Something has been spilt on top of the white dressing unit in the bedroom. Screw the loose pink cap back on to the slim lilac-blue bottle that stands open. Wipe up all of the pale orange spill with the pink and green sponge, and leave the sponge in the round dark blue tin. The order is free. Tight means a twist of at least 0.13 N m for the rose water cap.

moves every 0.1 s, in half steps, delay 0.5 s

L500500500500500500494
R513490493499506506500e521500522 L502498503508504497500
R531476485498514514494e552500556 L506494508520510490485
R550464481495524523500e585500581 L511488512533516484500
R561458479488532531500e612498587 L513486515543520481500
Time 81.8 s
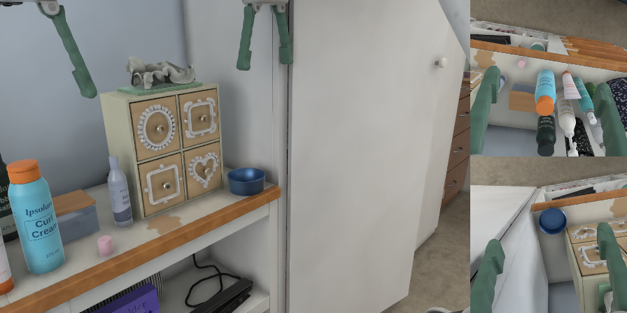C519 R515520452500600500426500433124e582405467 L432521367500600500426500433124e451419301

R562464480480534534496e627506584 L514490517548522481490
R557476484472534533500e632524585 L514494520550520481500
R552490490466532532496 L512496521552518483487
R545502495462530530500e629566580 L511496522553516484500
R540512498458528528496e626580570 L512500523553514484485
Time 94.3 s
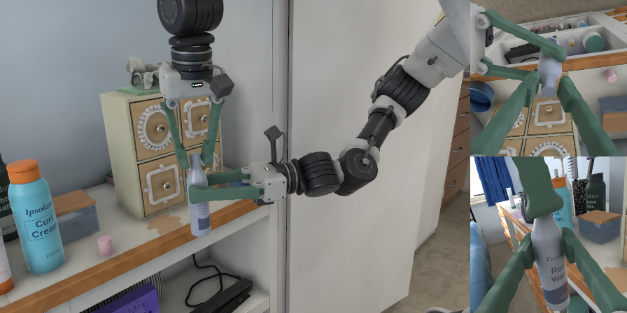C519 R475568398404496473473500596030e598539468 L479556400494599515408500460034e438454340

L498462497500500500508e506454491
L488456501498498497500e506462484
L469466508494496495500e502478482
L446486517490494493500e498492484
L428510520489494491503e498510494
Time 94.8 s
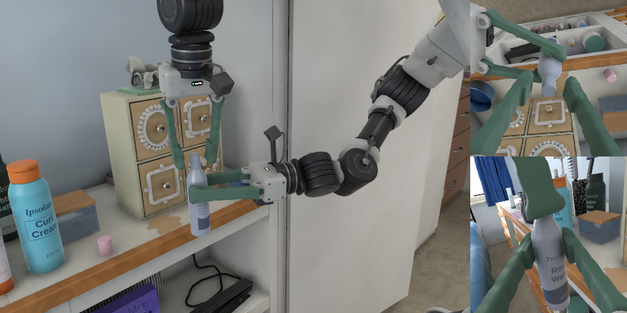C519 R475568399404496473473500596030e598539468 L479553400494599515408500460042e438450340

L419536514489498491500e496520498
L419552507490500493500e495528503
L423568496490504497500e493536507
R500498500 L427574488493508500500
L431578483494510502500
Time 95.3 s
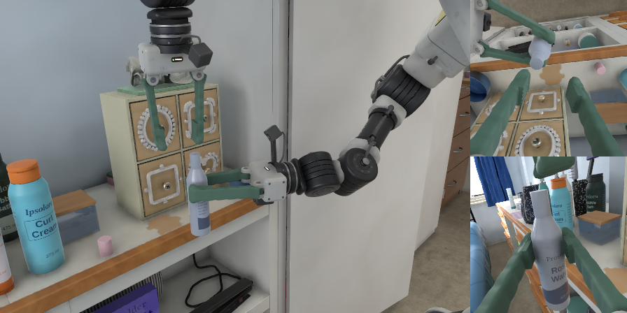C519 R475568399404497473473500596030e598540468 L468548403499600508410502457053e438446336

L434580481497512502503
L436582479501514504503
L443574479501516504503e498530497
L453560482501514504500
L470538492502510503500
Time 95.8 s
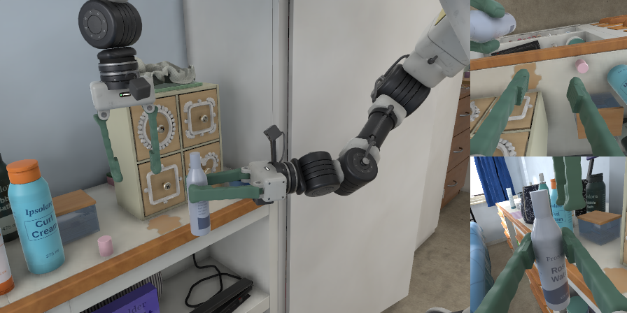C519 R475568399404496473473500596030e598539468 L448565402503600500408503461053e437455337

L487518495
hold
L502500499
hold
hold
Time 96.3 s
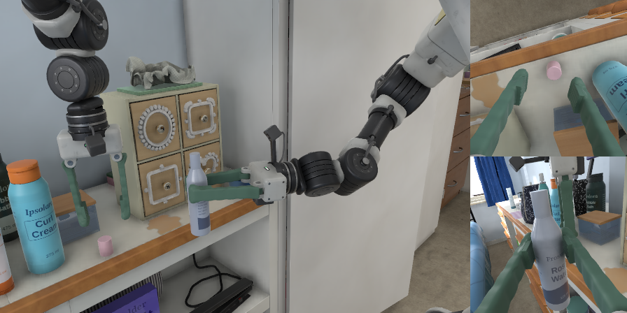C519 R475568399404496473473500596030e598539468 L434583397501600499404501473056e436464337

L500510500
L500520500
L500532500
L498536501
L499540498
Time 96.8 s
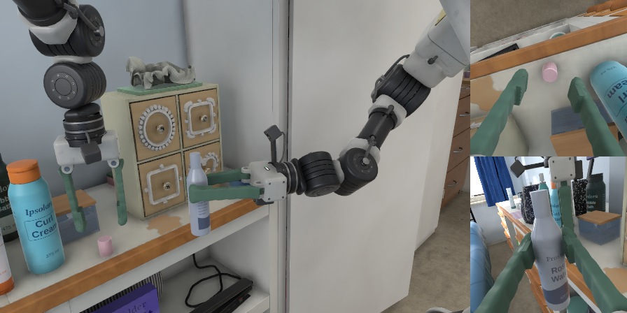C519 R475568399404496473473500596030e598539468 L434583397500600500404500473056e436464336

L499538498
L500532500
L500524503
L500514500
hold
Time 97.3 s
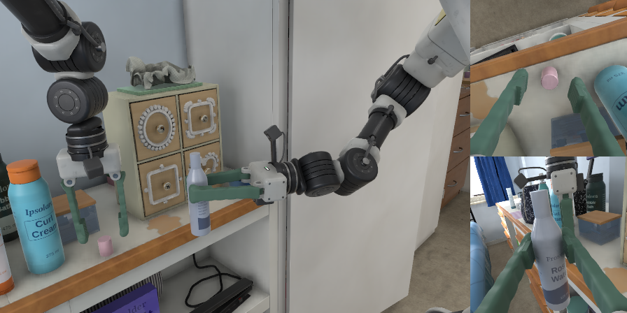C519 R475568399404496473473500596030e598539468 L434591397501600500404500473056e437469338

hold
L500500500501500502460
L500500500500500500460
L500500500500500500460
L500500500500500500470
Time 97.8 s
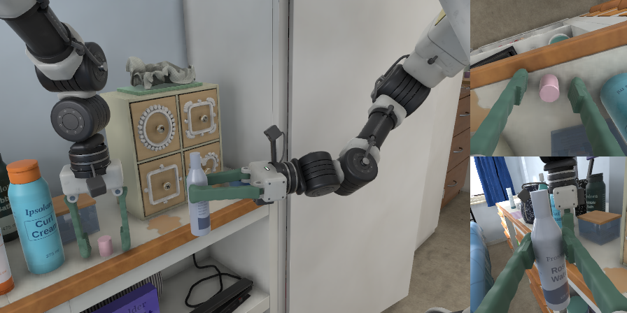C519 R475568399404496473473500596030e598539468 L434597397500600500404500473056e437473340

hold
hold
hold
hold
L500484500
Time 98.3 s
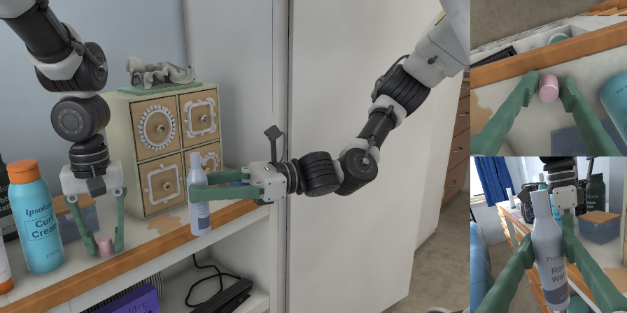C519 R475568399404496473473500596030e598539468 L433597397500600500404500473022e437473339

L503466500e497474492
L511446502e497460492
L523432501
L536422506
L548422505496502498500
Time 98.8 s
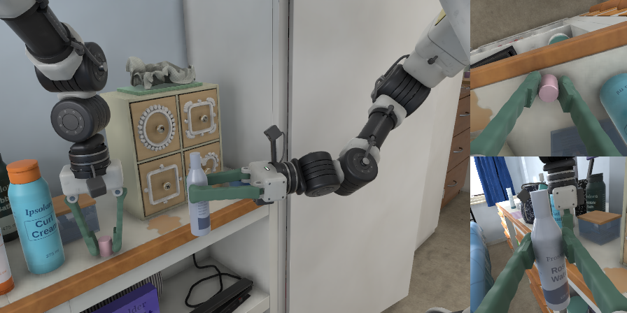C519 R475568399404496473473500596030e598539468 L434596397500600500404500473022e437472339

L558420505
L563420506e505450504
L568422505
L571424506
L572426505
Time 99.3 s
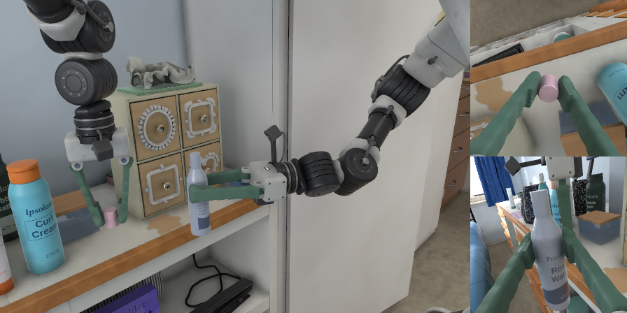C519 R475568399404496473473500596030e598539468 L441578398500600500404500473022e436462336

L572428505e512450516
L577434504500502500500e518432522
L578442503e520440528
L568460503e516460526
L551480503
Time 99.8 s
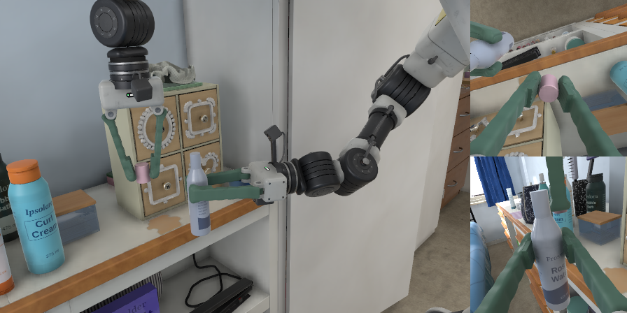C519 R475568399404496473473500596030e598539468 L459557399500600499404500474022e438450337

L530502501500500497500
L516512501
L507518500
L501516502
L498510501
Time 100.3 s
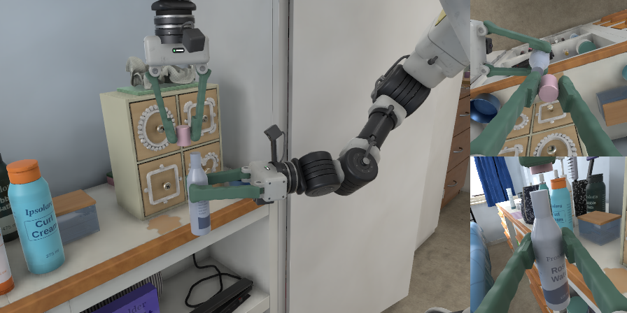C519 R475568398404496473473500596030e598540468 L477544400499600500403499475022e442438344

hold
hold
hold
L502500499
L502502496
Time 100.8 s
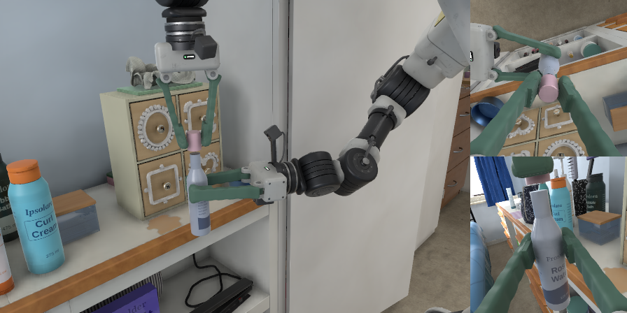C519 R475568399404496473473500596030e598540468 L479547400500600500403500475022e442440345

L502504496
L502508499
L500510500
L500510500
L500510500
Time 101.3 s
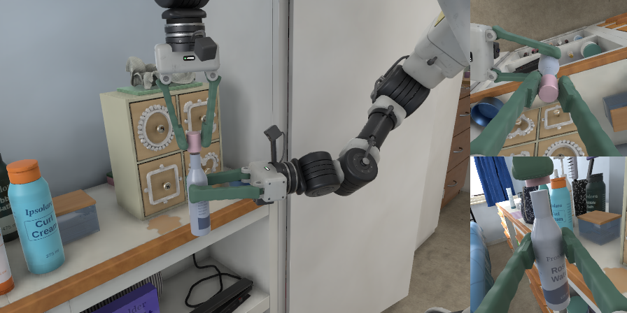C519 R475568399404496473473500596030e598540468 L479547399500600500403500475022e442440345

L500512500
L500512500
L500510500
L500510500498502501500
L500510500
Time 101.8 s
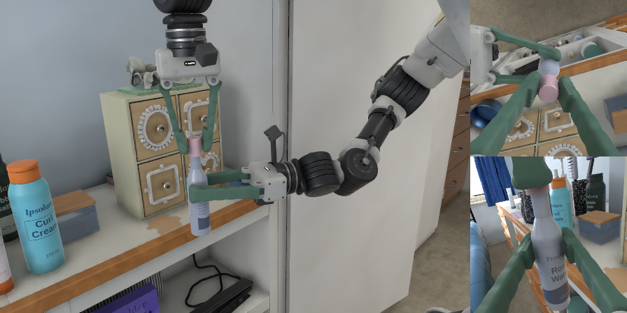C519 R475568399404496473473500596030e598540468 L479550399500600500403500475022e441442346

L500510500500500500500
L500510500
L500510500
L500510500
hold
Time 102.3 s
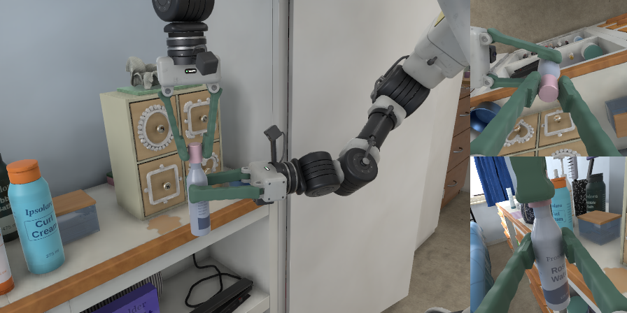C519 R475568399404496473473500596030e598540468 L479553399500600499403499475022e441444347

L500504500
hold
hold
R500500500 L500500500
hold
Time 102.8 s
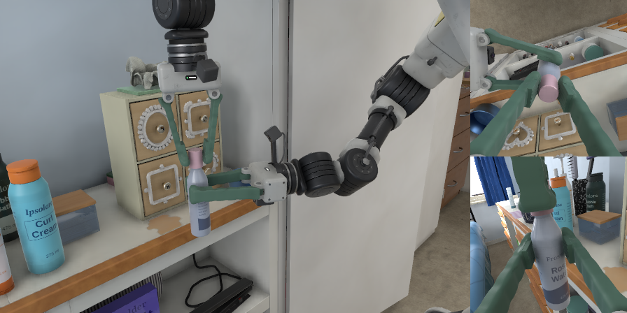C519 R475568399404496473473500596030e598540468 L479555399500600500403500475022e441445347

hold
hold
hold
hold
L500500500500540500500e505484504
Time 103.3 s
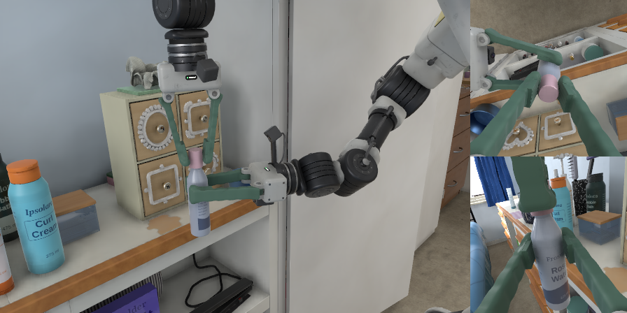C519 R475568399404496473473500596030e598540468 L479555399500600500403500475022e441445347

L500500500500580500500
L500500500500596500500e505484504
L502500499500596500500
L500500500500596500500
L500500500500596500500e501494502
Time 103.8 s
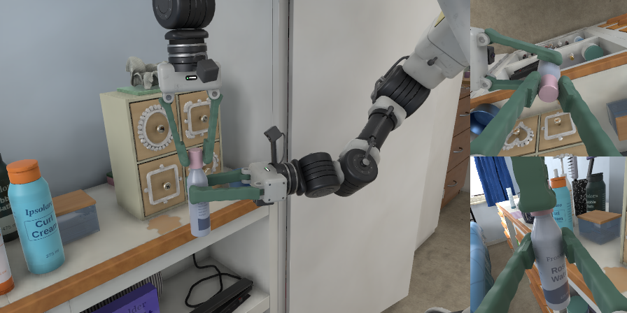C519 R475568399404496473473500596030e598540468 L479555399500600500401500486022e441444348

L500500500500598500500
L500500500500598500500e504488502
L502502499499596498500
L502500499500596500500
L500498500500598500500e505486504
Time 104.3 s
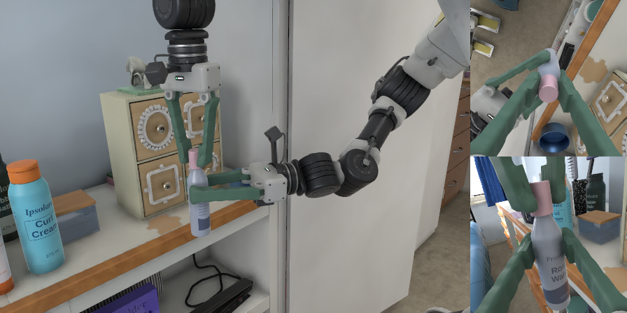C519 R475568399404496473473500596030e598540468 L479555399500600500427500568022e442442348

L500500500500598500500
L502500499500596500500
L502500499499596498500e501494502
L502500499499598498500
L502500499500598500500e503488500
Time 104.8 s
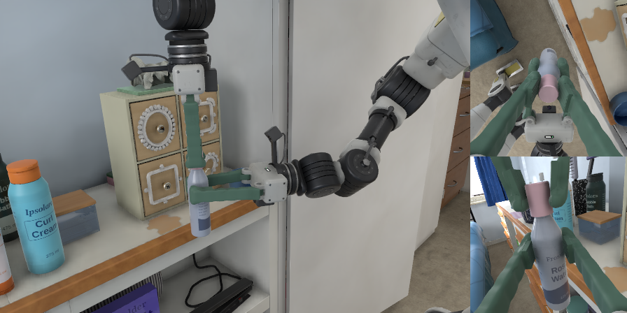C519 R475568398404496473473499596030e598540468 L479555399500600500508500600022e443439349

L500502497502596499500
L499500498499596498500e503490500
L499500498499598498500
L502500499500598500500e505488504
L500500497500596500500
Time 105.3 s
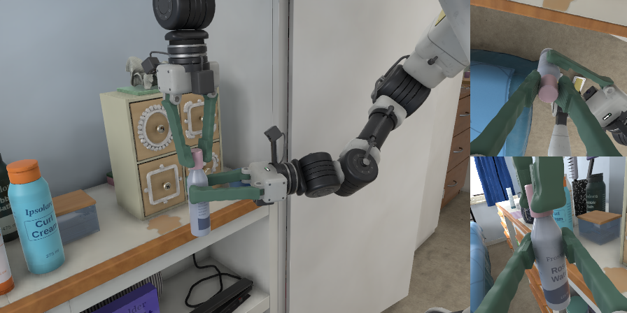C519 R475568398404496473473499596030e598540468 L479555399500600499583501555022e444437350

L500500497500596500500e506486501
L499500498499598498500
L499500498499598498500
L500500500499596498500e504490502
L502500499500596500500
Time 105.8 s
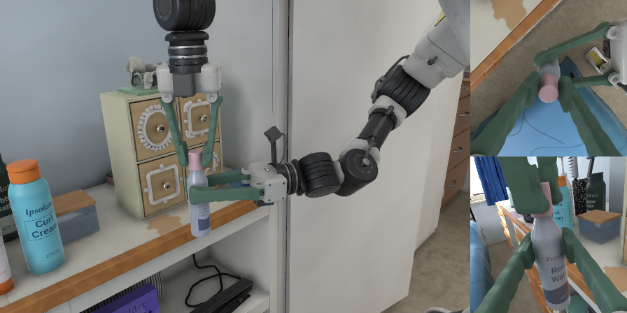C519 R475568398404496473473499596030e598540468 L480556399499600500595500469022e445435351

L500500497500598500500
L499500498500598500500e504490502
L499500498499598498500
L500500500499600498490e506488505
L502502499500588500490
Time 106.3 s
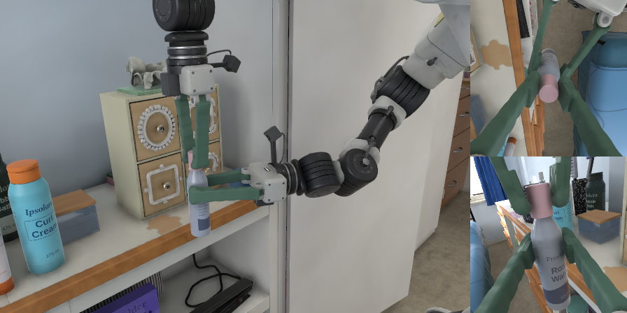C519 R475568399404497473473500596030e598540468 L480556399500600500535500406022e447432352

L500500500500550500490
L499500498498516501500
hold
L499500498500500500500
hold
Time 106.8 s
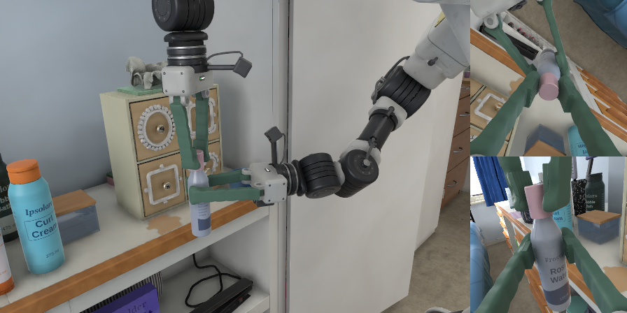C519 R475568398404496473473500596029e598540468 L480556400500600500451500413023e448430353

hold
R501500502500500500531
hold
hold
hold
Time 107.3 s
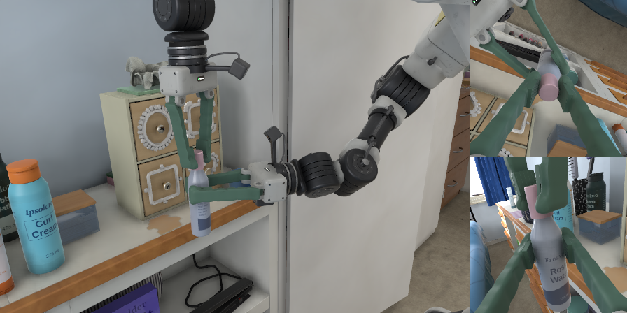C519 R475568398404497473473500596029e598540468 L480556399500600500445500417022e448430353

hold
hold
hold
hold
R511500502500500500511
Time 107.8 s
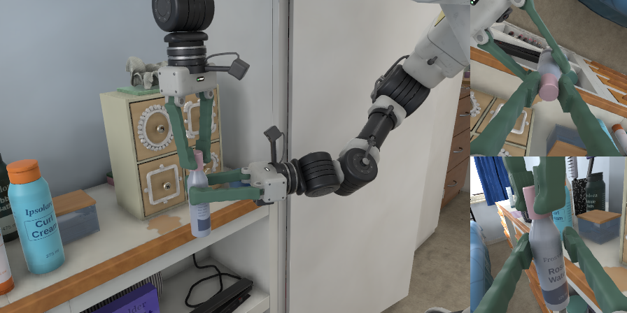C519 R475568399404497473473500596052e598539468 L479556399500600500445500417022e448430353

R526500506500500500526 L500500500500496500500
R541504510 L494500502500478500500e490516490
R555508512498500501526 L486498505500456500500e479534478
R568514513 L476498505500436500500e475542471
R575520515 L471498504500422500500e476542470
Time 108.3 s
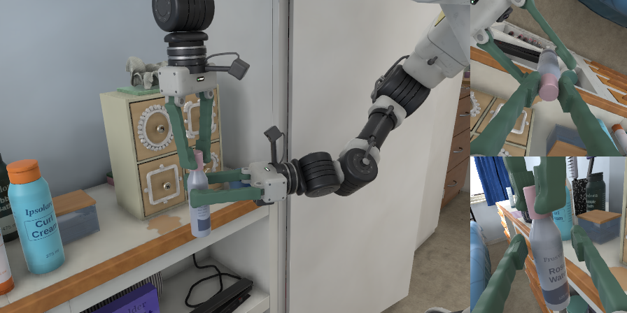C519 R476568399404497473473500596060e598540468 L479556399500600500445500417022e448430353

R581528513500502500500 L471498504500414500500e483532476
R583534509499502498500 L472498505501412502500e489518481
R573530506 L470496507501412502500e494508485
R555524505498502501500 L469496505500414500500
R530514503 L469496505500414500500
